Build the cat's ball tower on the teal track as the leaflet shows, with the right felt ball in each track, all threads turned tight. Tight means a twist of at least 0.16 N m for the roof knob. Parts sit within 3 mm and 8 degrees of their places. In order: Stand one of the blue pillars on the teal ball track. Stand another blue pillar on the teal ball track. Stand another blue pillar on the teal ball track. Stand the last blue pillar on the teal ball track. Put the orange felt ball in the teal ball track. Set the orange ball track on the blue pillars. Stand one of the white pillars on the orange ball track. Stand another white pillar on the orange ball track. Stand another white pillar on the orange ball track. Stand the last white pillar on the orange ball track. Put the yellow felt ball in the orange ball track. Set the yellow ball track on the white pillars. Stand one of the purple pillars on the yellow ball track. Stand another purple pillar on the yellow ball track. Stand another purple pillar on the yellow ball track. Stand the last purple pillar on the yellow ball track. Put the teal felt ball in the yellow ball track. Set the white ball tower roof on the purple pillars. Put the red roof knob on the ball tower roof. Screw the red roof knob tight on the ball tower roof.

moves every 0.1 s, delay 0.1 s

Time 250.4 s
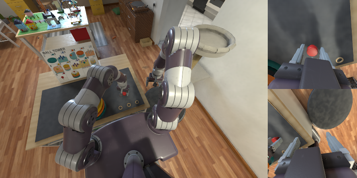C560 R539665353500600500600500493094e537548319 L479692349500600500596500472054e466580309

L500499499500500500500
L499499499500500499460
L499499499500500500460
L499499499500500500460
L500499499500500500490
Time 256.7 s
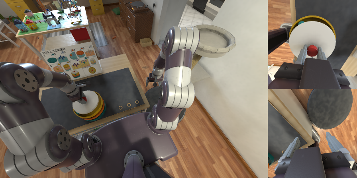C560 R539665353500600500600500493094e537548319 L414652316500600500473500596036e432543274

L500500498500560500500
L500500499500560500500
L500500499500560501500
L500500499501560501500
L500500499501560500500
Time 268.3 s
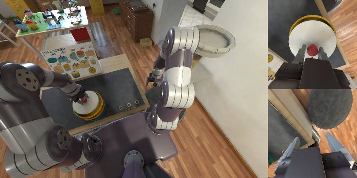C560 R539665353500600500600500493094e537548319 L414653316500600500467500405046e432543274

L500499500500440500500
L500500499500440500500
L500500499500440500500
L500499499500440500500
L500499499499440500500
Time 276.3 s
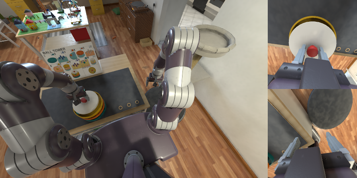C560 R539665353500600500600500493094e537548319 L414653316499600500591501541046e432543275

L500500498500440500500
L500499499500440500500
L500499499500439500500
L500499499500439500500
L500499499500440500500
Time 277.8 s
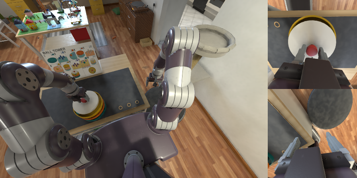C560 R539665353500600500600500493094e537548319 L414653316500600500401500486046e432543275

hold
hold
L500500499500500500460
L500500499500500500460
L500499499500500500460
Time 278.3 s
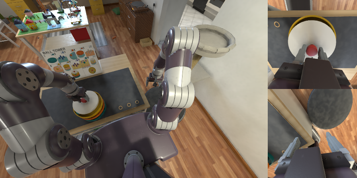C560 R539665353500600500600500493094e537548319 L414653316500600500401500485036e432543275

L500499498500500500490
L500499498501504500490
L500499499501525500490
L500499499500547500500
L500500499500558500500
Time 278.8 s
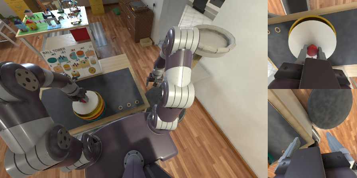C560 R539665353500600500600500493094e537548319 L414653316500600500400500510036e432543275

L500500499500560500500
L500499499500560500500
L499499499500560499500
L499500499501560499500
L499500499501560500500
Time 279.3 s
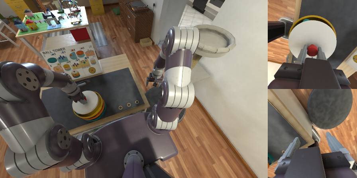C560 R539665353500600500600500493094e537548319 L414653316500600500464500593036e432543275

L500500499500560500500
L500500499500560500500
L499500499500560500500
L499500499500560500500
L499500499500560500500
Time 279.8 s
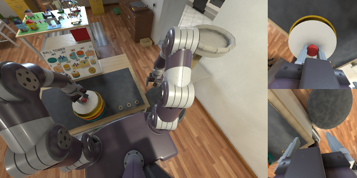C560 R539665353500600500600500493094e537548319 L414653316500600500567500574036e432543275

L500500500501560500500
L500500500501560500500
L500500499500560500500
L500500499500560500500
L500500499500560500500
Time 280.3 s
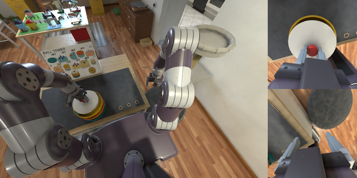C560 R539665353500600500600500493094e537548319 L414653316500600500596500473036e432543275

L500500499500560500500
L500499499500560500500
L500499499501560500500
L500500499501561500500
L500500499500561500500
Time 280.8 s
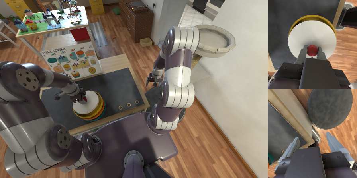C560 R539665353500600500600500493094e537548319 L414653316500600500519500402036e432543275

L500499499500560500500
L500499499500560500500
L500499499501556500500
L500499499501536499500
hold
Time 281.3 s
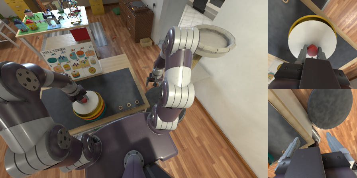C560 R539665353500600500600500493094e537548319 L414653316500600500424500435036e432543275

L500500499500502500500
hold
hold
hold
hold
L500499499500500500511
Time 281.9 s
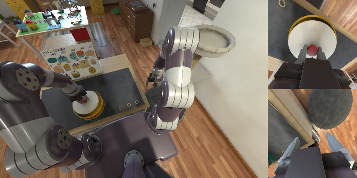C560 R539665353500600500600500493094e537548319 L414653316500600500421500438036e432543275

hold
hold
hold
L500499499500488500500
L500500499500466500500
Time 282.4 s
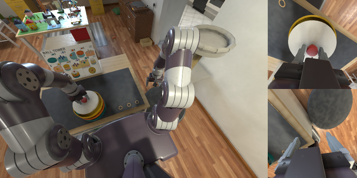C560 R539665353500600500600500493094e537548319 L414653316500600500422500437047e432543275

L500500499500450500500
L500499499500445500500
L500499499500444500500
L500499499500444501500
L500499499500444501500
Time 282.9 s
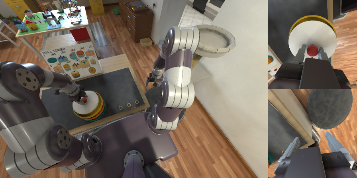C560 R539665353500600500600500493094e537548319 L414653316500600500503500400047e432543275

L500499499500445500500
L500500499500445500500
L500500499499444500500
L500499498500444500500
L500499499500445500500
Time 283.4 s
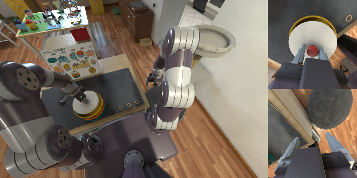C560 R539665353500600500600500493094e537548319 L414653316499600500582500442047e432543275

L500499499500445500500
L500499499500445500500
L500499499500445500500
L500499499500444500500
L500500499500444500500
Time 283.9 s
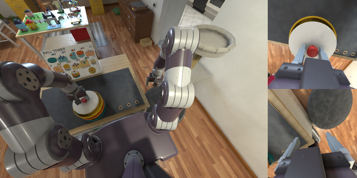C560 R539665353500600500600500493094e537548319 L414653316500600500588500548047e432543275

L501500499500445500500
L501499499500445500500
L500499499500445500500
L500499498500444500500
L500499499500444500500
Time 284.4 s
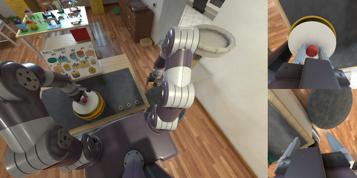C560 R539665353500600500600500493094e537548319 L414653316500600500514500599047e432543275

L500499499500457500500
L500500499500479500500
hold
hold
hold
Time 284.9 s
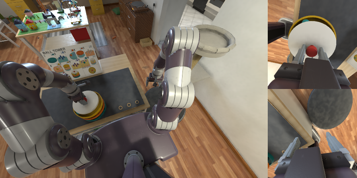C560 R539665353500600500600500493094e537548319 L414653316500600500456500590047e432543275

L500499499500500500460
L500499499500500500460
L500499499500500501463
hold
L500499499501511500500
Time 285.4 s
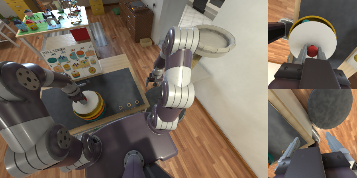C560 R539665353500600500600500493094e537548319 L414653316500600500456500590036e432543275

L500499499501532499500
L500499499500547500500
L500499500500551500500
L500499500500552500500
L499499499501552500500
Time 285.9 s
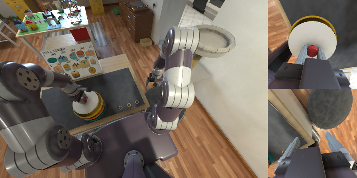C560 R539665353500600500600500493094e537548319 L414653316500600499523501597036e432543275

L500499499501552500500
L500499499500552500500
L500499499500552500500
L500499499500552500500
L500499499501552500500
